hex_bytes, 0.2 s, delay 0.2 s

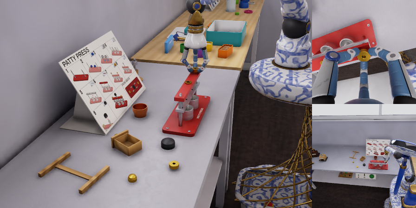R 142 517 1349, 1 100 -1, 92 0 39, 24, tips 0 -19 146, 17 10 146, -18 10 146. Base. Camera 669, -1 45 89, 100 3 0

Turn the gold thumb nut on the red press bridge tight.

80080C7FA7F68033DCCB18007EE80281D80E8087E7807806800800800
